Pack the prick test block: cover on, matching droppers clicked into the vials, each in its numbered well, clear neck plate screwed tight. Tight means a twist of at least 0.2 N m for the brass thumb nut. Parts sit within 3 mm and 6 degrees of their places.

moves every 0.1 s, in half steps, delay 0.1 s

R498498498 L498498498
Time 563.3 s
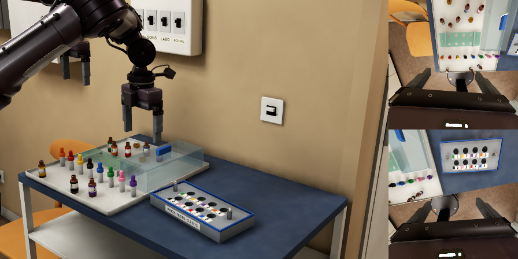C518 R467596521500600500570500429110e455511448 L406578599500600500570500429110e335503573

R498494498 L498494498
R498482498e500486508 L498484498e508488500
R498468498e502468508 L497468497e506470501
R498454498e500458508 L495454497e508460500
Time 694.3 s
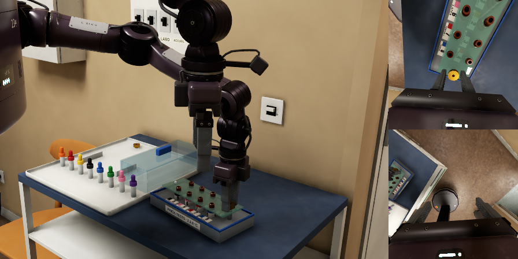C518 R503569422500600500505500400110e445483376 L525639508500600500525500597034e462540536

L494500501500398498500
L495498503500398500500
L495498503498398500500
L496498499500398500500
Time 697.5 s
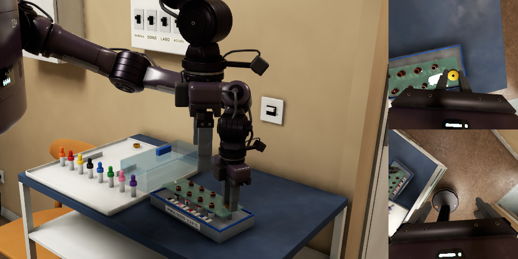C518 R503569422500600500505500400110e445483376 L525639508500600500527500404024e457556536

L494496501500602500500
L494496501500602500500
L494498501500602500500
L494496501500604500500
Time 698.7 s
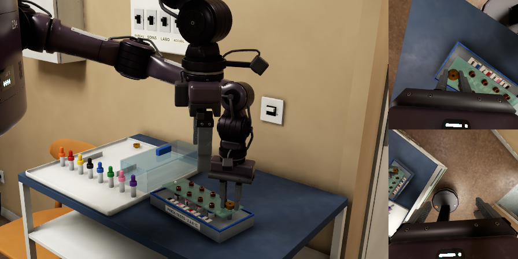C518 R503569422500600500505500400110e445483376 L525639508500600500413500549024e460547537

L494496501500602498500
L494496501500602500500
L494496501500604500500
L494496501502602498500
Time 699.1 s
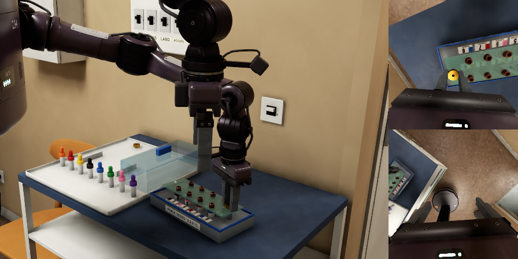C518 R503569422500600500505500400110e445483376 L525639508500600500473500596024e461544537

L494496501502602500500e507478484
L494496501500602500500
L494496501500602500500
L494496501502602500500
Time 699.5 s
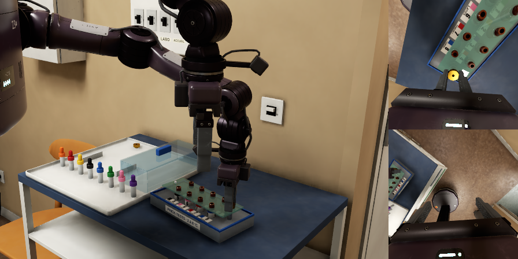C518 R503569422500600500505500400110e445483376 L525639508500600500548500588024e462539537

L494498501500604500500
L494496501500604500500
L494496501502602500500
L494496501502602500500
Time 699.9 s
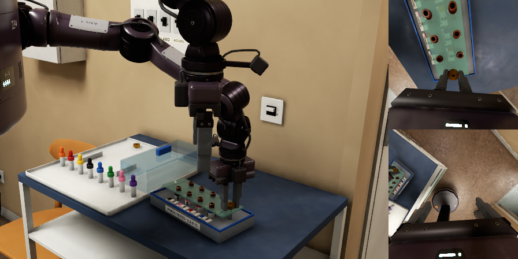C518 R503569422500600500505500400110e445483376 L525639508500600500598500518024e463534535

L494496501500596500500
L494496501500558500500
L494496501500520500500
hold
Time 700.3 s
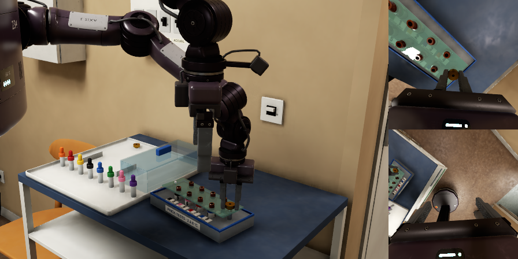C518 R503569422500600500505500400110e445483376 L525639508500600500598500481024e463531534

hold
L494496501500498500510
hold
hold
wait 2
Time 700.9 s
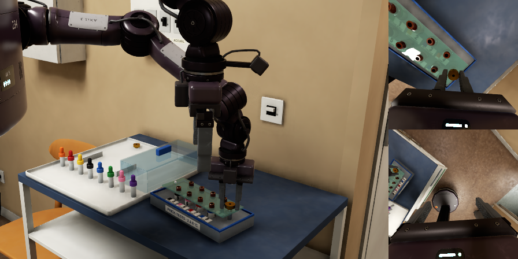C518 R503569422500600500505500400110e445483376 L524639508500600500598500482034e463531534

hold
L498500500500476500500
L498500502500436500500
L498500502500406500500
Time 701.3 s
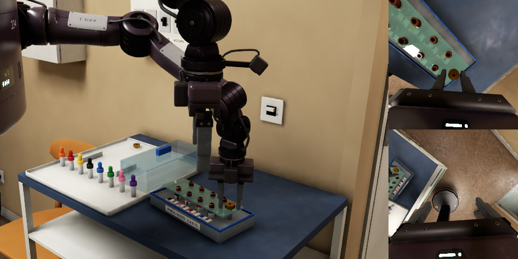C518 R503569422500600500505500400110e445483376 L525639508500600500599500514034e463533535

L496498501500398500500
L494498501500398500500
L495498503500398500500
L495498503500398500500
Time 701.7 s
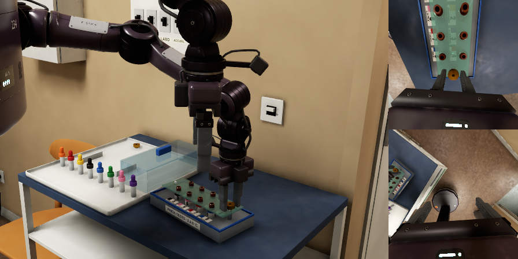C518 R503569422500600500505500400110e445483376 L525639508500600500560500580034e462538536

L496498501500398500500
L496498501500396500500
L496500499500398500500
L496498501500398500500
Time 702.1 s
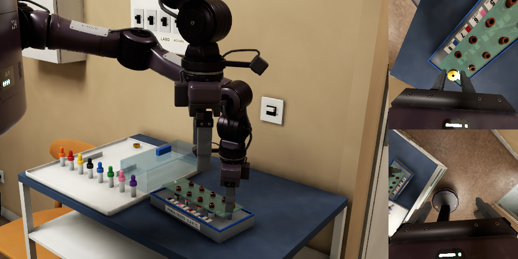C518 R503569422500600500505500400110e445483376 L525639508500600500486500599034e461542537

L494498501500398500500
L495498503500398500500
L494500501500398500500
L496498501500398500500
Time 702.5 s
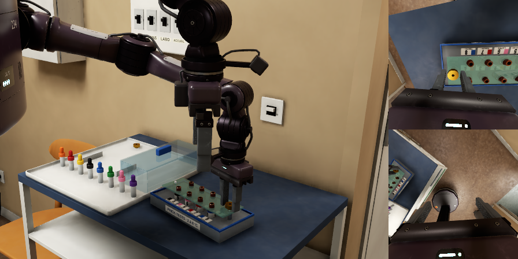C518 R503569422500600500505500400110e445483376 L525639508500600500426500567034e460546537

L496498501500398500500
L494498501500398500500
L494498499500398500500
L496498501500398500500
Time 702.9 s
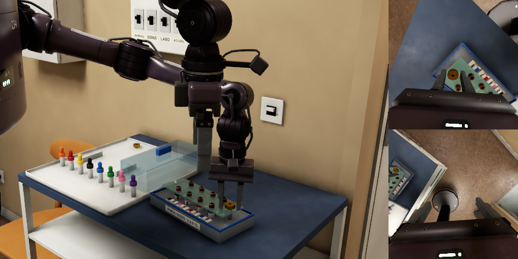C518 R503569422500600500505500400110e445483376 L525639508500600500400500496034e459550537

L494498501500398500500
L494498501500398500500
L496498501498398500500
L496498499498398500500
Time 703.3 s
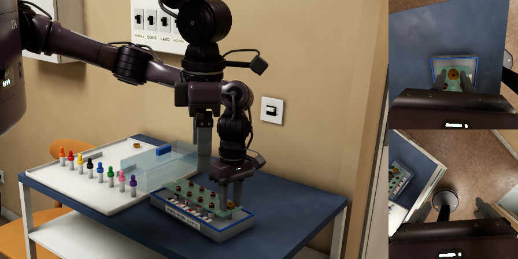C518 R503569422500600500505500400110e445483376 L525639508500600500432500426034e458553536

L494498499500398500500
L494498499500398500500
L496498501500398500500
L496498501500396500500
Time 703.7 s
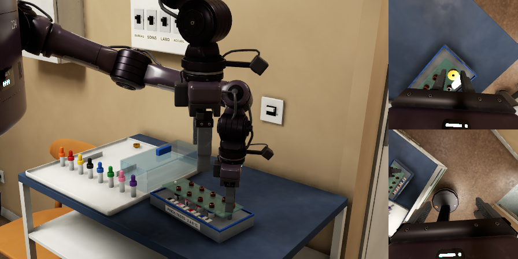C518 R503569422500600500505500400110e445483376 L525639508500600500504500400034e457555536

L496498501500398500500e502498489
L494498501500422500500
L497496503500462498500
hold
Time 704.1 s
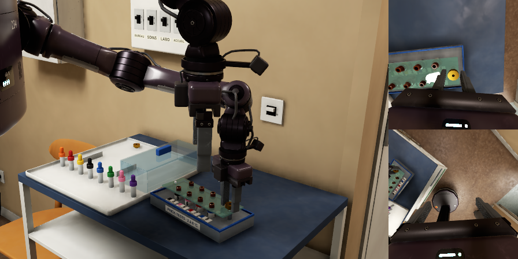C518 R503569422500600500505500400110e445483376 L525639508500600500557500418034e457556536

hold
L494498499500502500466
hold
L496498499500500500500
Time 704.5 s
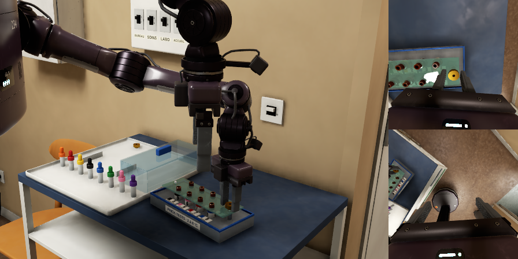C518 R503569422500600500505500400110e445483376 L525639508501600500556500417034e457556536

hold
L496498501
hold
L494498501500524500500
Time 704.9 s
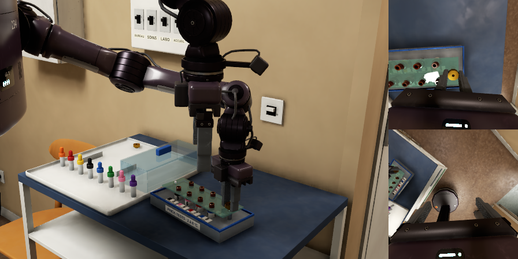C518 R503569422500600500505500400110e445483376 L525639508500600500555500416024e457556536

L494498501500566500500
L494498501500594500500
L494498501500600500500
L496498501500602500500
